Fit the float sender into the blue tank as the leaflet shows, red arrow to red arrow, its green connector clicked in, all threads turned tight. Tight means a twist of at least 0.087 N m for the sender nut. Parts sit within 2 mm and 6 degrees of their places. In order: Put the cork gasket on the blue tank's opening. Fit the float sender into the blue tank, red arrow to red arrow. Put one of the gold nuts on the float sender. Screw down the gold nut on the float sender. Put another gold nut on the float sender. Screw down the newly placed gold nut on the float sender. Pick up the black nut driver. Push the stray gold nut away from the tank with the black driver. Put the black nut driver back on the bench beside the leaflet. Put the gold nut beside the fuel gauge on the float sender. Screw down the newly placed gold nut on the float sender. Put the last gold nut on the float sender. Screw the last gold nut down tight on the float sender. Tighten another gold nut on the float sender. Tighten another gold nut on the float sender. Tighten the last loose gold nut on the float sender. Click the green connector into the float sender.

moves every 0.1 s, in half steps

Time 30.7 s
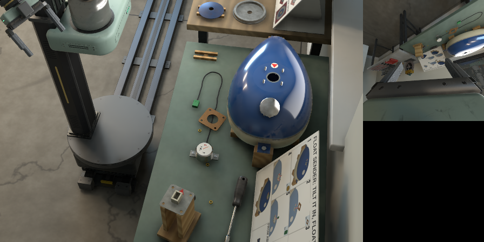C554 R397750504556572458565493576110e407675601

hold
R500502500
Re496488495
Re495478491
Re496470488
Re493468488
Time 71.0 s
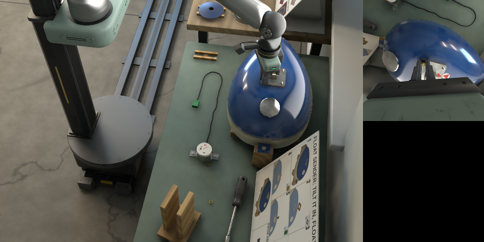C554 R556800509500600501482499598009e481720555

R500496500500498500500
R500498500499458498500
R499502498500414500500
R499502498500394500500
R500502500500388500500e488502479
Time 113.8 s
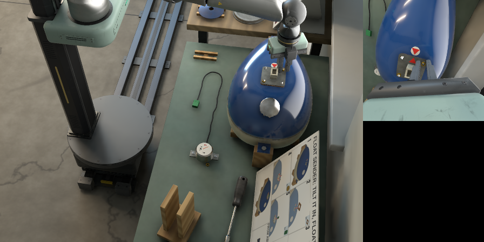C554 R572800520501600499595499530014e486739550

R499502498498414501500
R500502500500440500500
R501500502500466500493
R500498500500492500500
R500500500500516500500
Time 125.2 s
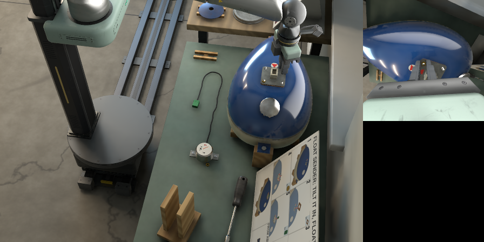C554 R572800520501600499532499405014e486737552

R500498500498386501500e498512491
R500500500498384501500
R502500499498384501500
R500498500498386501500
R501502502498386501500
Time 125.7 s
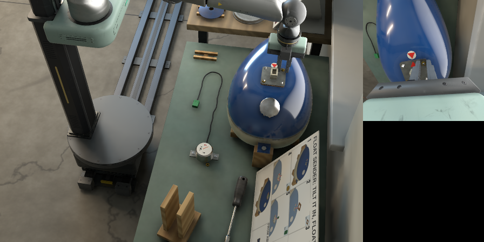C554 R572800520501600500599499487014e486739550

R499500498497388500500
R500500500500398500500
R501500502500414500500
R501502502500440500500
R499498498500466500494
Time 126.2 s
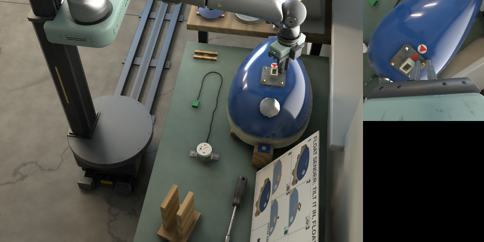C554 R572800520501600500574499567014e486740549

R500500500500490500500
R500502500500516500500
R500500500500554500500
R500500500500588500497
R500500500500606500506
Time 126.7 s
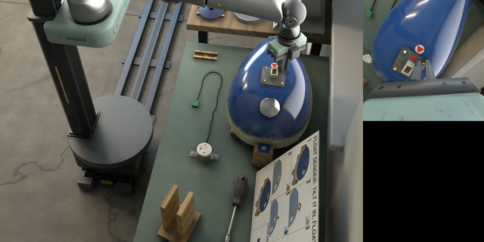C554 R572800520501600499592499539009e486739550

R500500500502612499500
R500500500502614499500e498498497
R500500500502614499500
R500500500502614499500
R500500500503614500500
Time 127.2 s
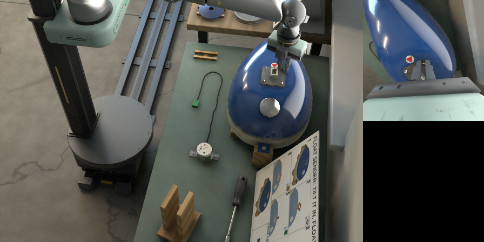C554 R572800520502600499577498436009e486738550

R500500500503616500500
R500500500502616499500
R500500500500614500500
R500500500503614500500
R500500500502616499500
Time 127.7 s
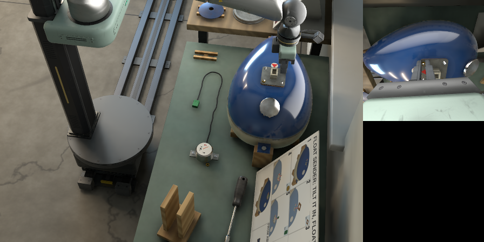C554 R572800520501600500477500403009e487737553

R500500500502614499500
R500500500502614499500
R500500500502614499500e502498499
R500500500503616500500
R500500500503616500500
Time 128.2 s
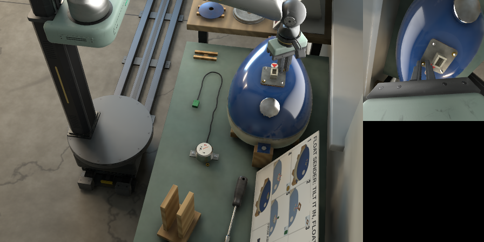C554 R572800520501600500403501477009e487737554

R500500500502614499500
R500500500502614499500
R500500500502614499500
R500500500500614500500
R500500500500604500500
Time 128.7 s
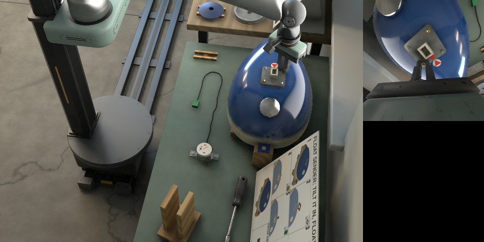C554 R572800520501600500435501576009e488736556

R500500500500588500500
R500500500500552500500
R500500500500518500500
hold
hold
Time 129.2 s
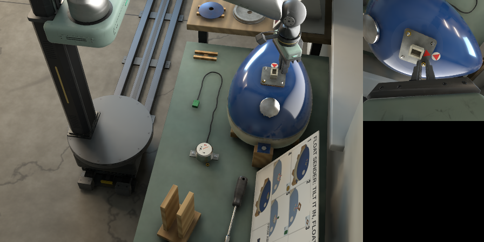C554 R572800520501600499473501596009e489736557

hold
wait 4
R500502500500502500510
R500502500500498500505
R500502500500458500500
R500500500500414500500
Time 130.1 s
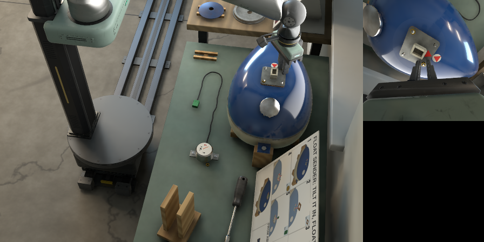C554 R572801520501600499452501588014e489736556

R500500500498394501500
R500500500497388500500
R500498500500386500500e494504487
R499498498498384501500
R502502499498384501500
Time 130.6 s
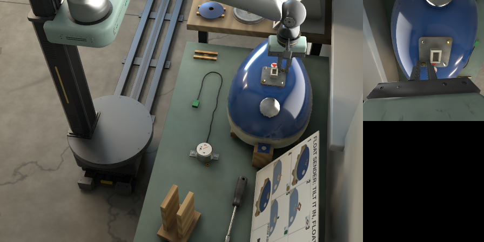C554 R572801520501600499400501498014e487736554

R501498502498386501500
R500500500498386501500
R499500498498384501500
R500502500500386500500
R500502500498386501500
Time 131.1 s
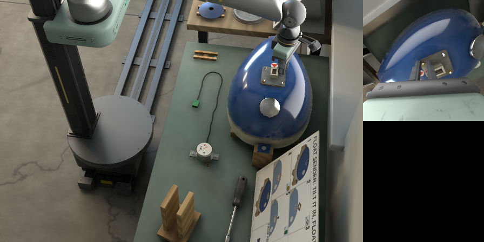C554 R572801520502600500457500410014e487737553

R498500501498384501500
R498500501498384501500
R500500500498386501500
R502500499498386501500e495510491
R500500500498386501500
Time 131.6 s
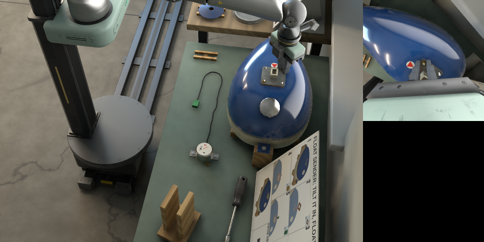C554 R572801520501600499561499421014e487738551

R499500498500386500500
R501500502500384500500
R500500500497386500500
R500500500497386500500
R500498500498388501500
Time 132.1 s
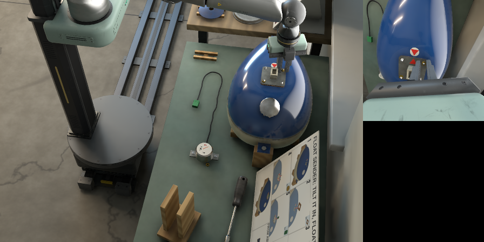C554 R572800520501600499598499519014e486738550

R500502500498398501500
R500500500500414500500
R500498500500440500500
R503500500500466500494
R500500500500492500500
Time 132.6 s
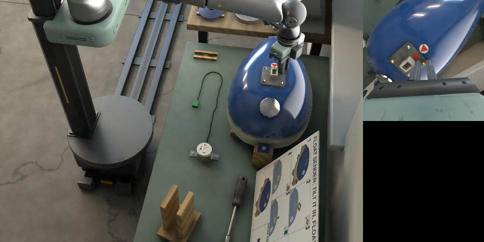C554 R572800520501600500570499571009e486740549

R500500500500516500500
R500500500500552500500
R500500500500588500500
R500500500502606499497e499500498
R500500500502612499506
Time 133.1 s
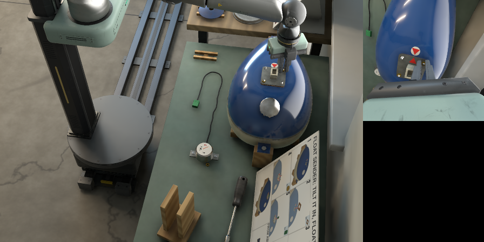C554 R572801520501600500600499508009e486739550

R500500500502614499500
R500500500502614499500
R500500500502614499500
R500500500502616499500
R500500500503616500500
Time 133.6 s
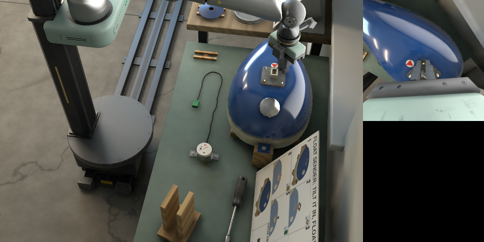C554 R572801520502600499552499415009e486737551

R500500500503614500500
R500500500500614500500
R500500500500614500500
R500500500502616499500e502498499
R500500500502616499500
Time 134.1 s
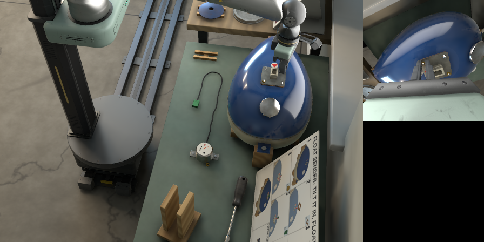C554 R572801520501600499447500415009e487737552

R500500500502614499500
R500500500502614499500
R500500500502616499500
R500500500502616499500
R500500500502614499500
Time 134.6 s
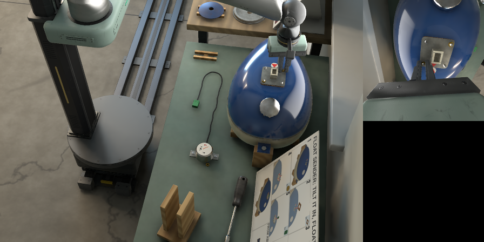C554 R572801520501600499401501510009e488736554

R500500500502614499500
R500500500502614499500
R500498500502614499500
R499498498502604499500e502500499
R499498498502590499500
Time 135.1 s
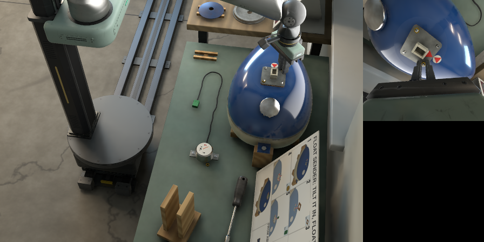C554 R572801520502600499458501591009e488736556

R499498498500552500500
R500498500500518500500
hold
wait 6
R500496500500500500510
R500496500500500500505
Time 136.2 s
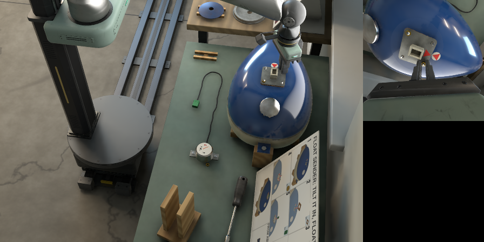C554 R572801520502600500473501596009e488736556

hold
hold
hold
hold
R500500500
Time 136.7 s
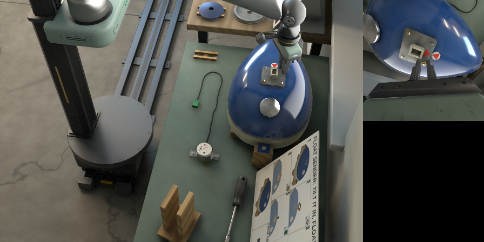C554 R572800520502600500473501596014e488735556

R500492500
R500484500
R500474500
R494466502498494501500
R485464507498486501500
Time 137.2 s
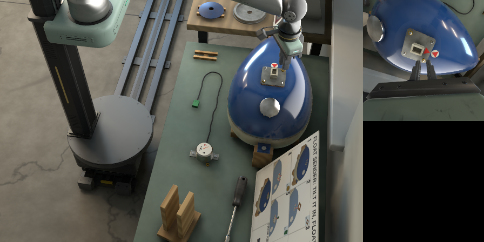C554 R572795520501600499471501596014e488733557

R472468512500472503500
R460480517498456504500
R449492520495442507500
R443504525493428508500e455424498
R440514524492418509512e455434498
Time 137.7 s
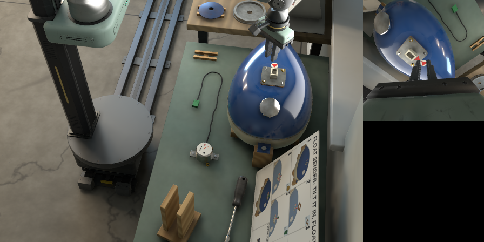C554 R560791525498600495431502572014e478712556

R443520522489416509500e458440505
R449524523486416508500e462448507
R453526522485416507500e461452505
R455528518484416502500e459456507
R458530518482416499500e457458506
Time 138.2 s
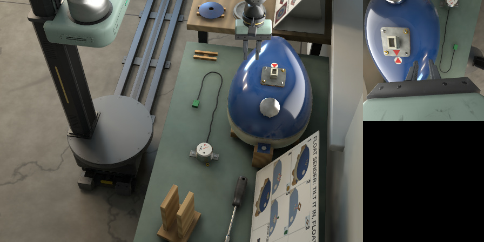C554 R546797531502598480400502498026e466698558

R461532521482416496500
R463536521483416495500
R463538521484416492500
R466540522484418487500
R472536522490432487500
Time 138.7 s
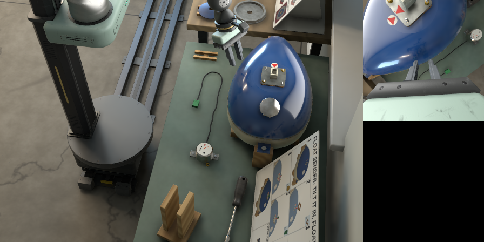C554 R536807536529592475434501425026e456689560

R482526516494458492500
R489518509497474492500
R492516509498480494500
R489518509498480494500
R489520509498480494500
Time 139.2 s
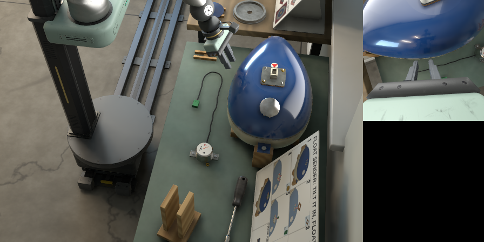C554 R532813540542589483459502409026e457687565

R490518510499480496500e544500572
R490520510498480494500e546510568
R483540511496478488500
R481560515492476483500
R489572506491492482500
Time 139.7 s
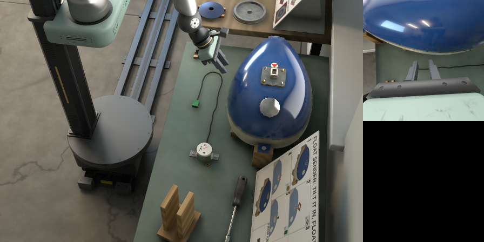C554 R528823544553584490480501402026e473693583

R499578498494512482500
R509572493494526487500
R516560488495534491500
R517540486498528494500
R514524489500516497500
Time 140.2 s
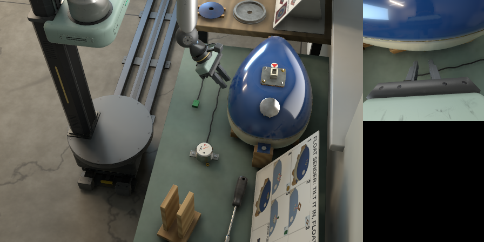C554 R530841541559577475460500408026e489713591

R511512494
R504504499500502500500
hold
hold
R503504498498500497492
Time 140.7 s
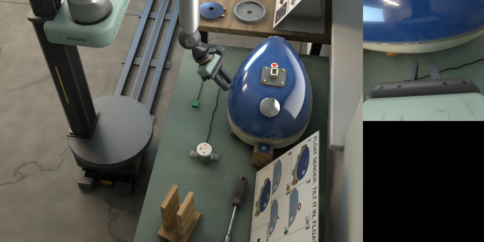C554 R531842541558577473458500409026e490714592

R508508497497498492500
R515514493494496487500e522538511
R518518488492496481500
R524522489490496477500
R526522485491496479500
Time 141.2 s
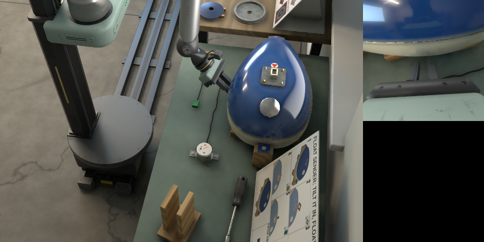C554 R536847538569566470460500408018e496726594

R527520486493496485500
R524516489495498491500
R519512492
R517508492499500498500
R512506496
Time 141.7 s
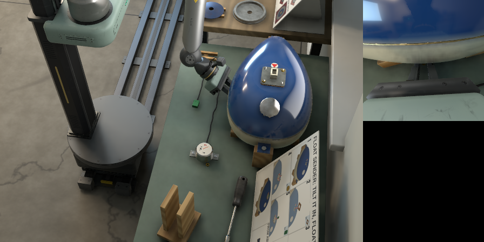C554 R542851535575559469462500407018e499734592

R509506498
R504504499
R503502498
hold
hold
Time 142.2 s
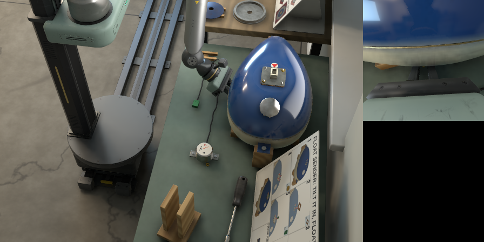C554 R544851535575559469462500407018e499735592

R500500500500500500488
hold
hold
hold
hold
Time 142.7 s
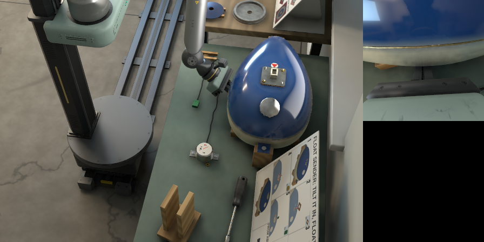C554 R543851535575559469462500407003e499735592

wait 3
R500502500
hold
hold
R497500502500500500523
R489496506501500502500
R479488509502500506500
R472480510504500512500
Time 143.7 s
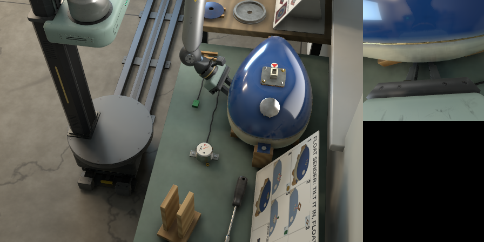C554 R540850536573562470462500407026e498733592

R469474512508500517500
R469472512510500523500
R476478509508500519500
R485486507506500513500
R492494503503500508500
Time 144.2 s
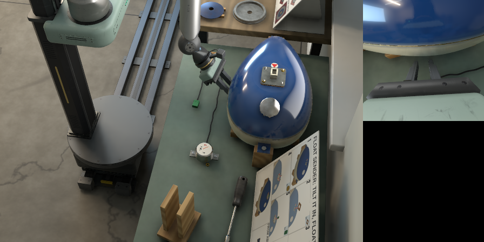C554 R534844539562574475462500407026e492719591

hold
hold
hold
R493494501500508500500e499496518
R484486500501520502500
R469474494502536506500
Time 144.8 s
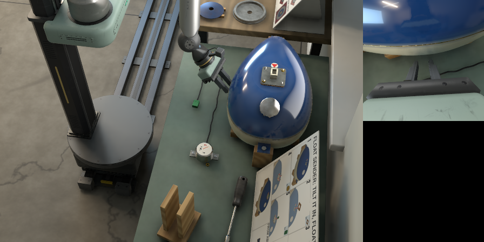C554 R532842539560575471456500410026e492716593

R454462483503546510500
R445452469508548517500
R446448454511544524514
R459456438514524527500
R474466431514502527500
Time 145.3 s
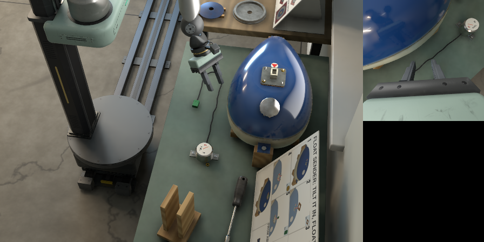C554 R519830529532586460426495432040e481700590

R480472424512488528500
R491478428512474528500
R498484430511466527500e435498373
R502488425511458530500e452518395
R505492417509444537500e465538398
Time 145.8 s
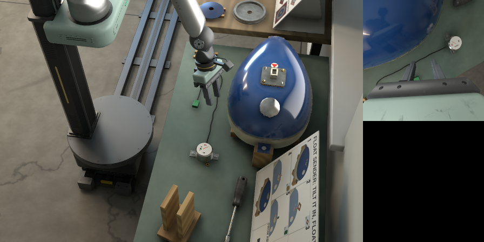C554 R517825508514596475449485415040e464697557

R509496401505430542500e478558405
R509500396499424544500
R515504399492422542500
R519506398486420537500
R522510396480420533500
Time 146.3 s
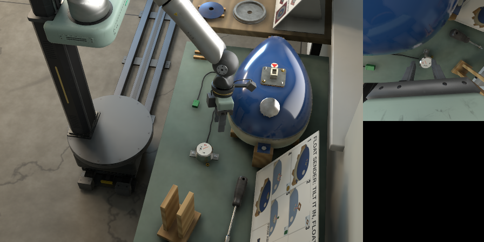C554 R521825480493596473525476406040e464716538

R528516396476418527500
R532522398473418521500
R536530400476422514500
R539538408479430509500
R535540421484446505500
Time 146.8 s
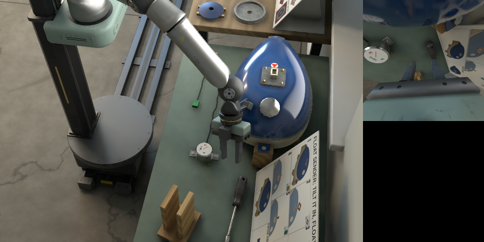C554 R529832452504587451584471455040e467734530

R530538441488462502500
R523530461493478501500
R514520479494490499500
R508508494
hold
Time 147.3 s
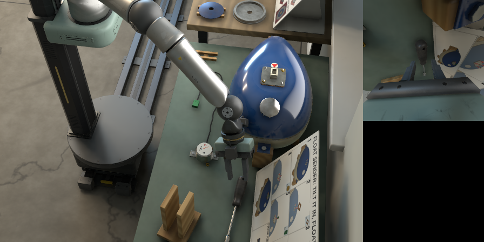C554 R534839442512584447592470473040e466747526

hold
hold
hold
R502510496501500502500
R504520492502500503500
R504532489502500503500
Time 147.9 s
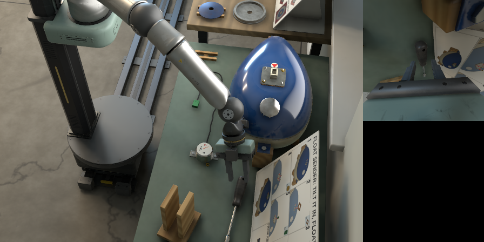C554 R534841441511584448592471473040e467751526

R504538486502502503500
R504540486502502503500
R503534488502500503500
R501520492
R501512494
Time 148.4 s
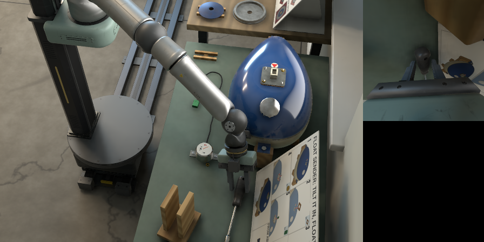C554 R535850438509586450593474472040e469768527

hold
hold
R500498500500500500460
hold
hold
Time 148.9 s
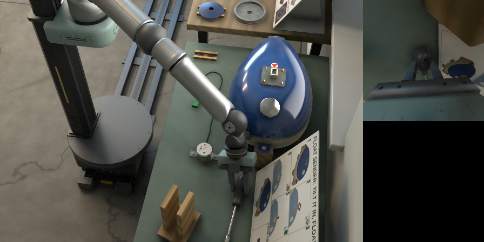C554 R535850438509586450593474472033e469770527

hold
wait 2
R498496501
R497490505
R491480515500498500500
R481474528500496500500
